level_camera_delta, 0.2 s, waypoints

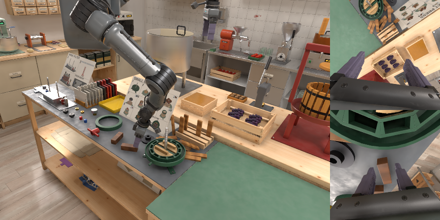R -113 754 1041, -25 97 4, -16 0 -99, 48. L 221 180 1162, 0 100 0, -9 0 100, 94. Base. Camera 817, 3 46 89, 100 -5 0

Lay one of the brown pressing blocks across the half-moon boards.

R491531506499500501479 L499501500 B500500500
